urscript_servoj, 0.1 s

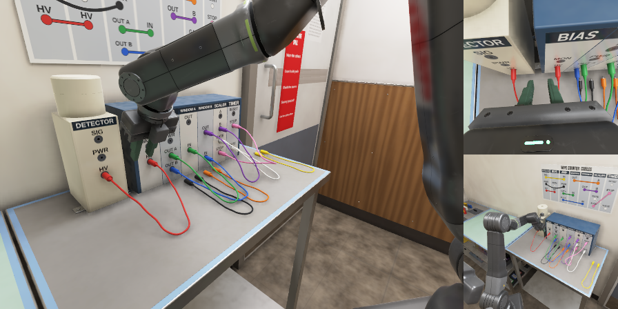R joints 32 37 74 -14 41 27, 561 -428 136, 32 -39 -86, -77 -64 0, 28. Torso joints 394. Base. Camera 450 134 345, -18 -92 -36, -98 18 3
servoj([0.5555, 0.6422, 1.2889, -0.2504, 0.7162, 0.4733])
rq_move(189)
set_torso([0.394])
set_base([0.000, 0.000, 0.0000])

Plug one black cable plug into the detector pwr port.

servoj([0.6397, 0.6114, 1.3151, -0.1720, 0.7100, 0.3240])
